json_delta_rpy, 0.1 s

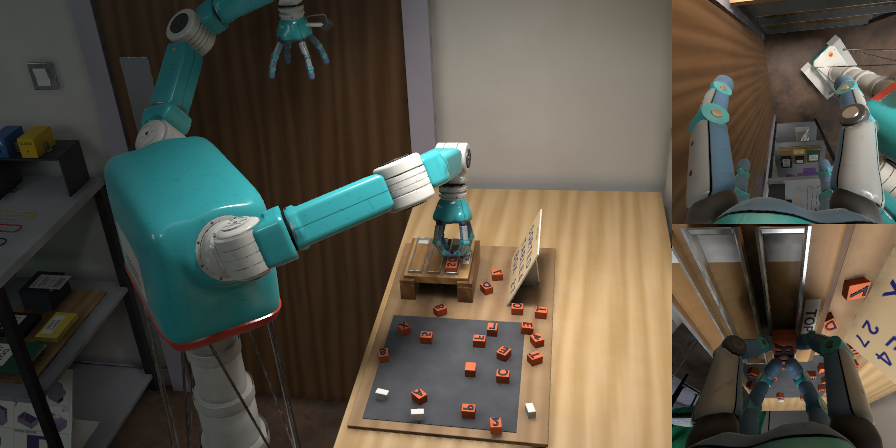R 524 -205 94, -20 -25 -95, 10 -97 24, 19, tips 0 -22 123, 23 0 123, 0 11 118, -12 0 118. L 420 301 419, 0 0 -100, 0 -100 0, 126, tips 0 73 123, 73 0 123, 0 -73 123, -73 0 123. Base. Camera -295 -1533 1092, 33 80 -50, 89 -44 -11

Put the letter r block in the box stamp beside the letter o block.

{"right": {"position": {"x": -0.2, "y": -0.4, "z": 0.5}, "grip": 0.04, "thumb": {"thumb_x": 0.0, "thumb_y": -3.1, "thumb_z": 1.4}, "index": {"index_x": 4.9, "index_y": 0.5, "index_z": 2.5}}}
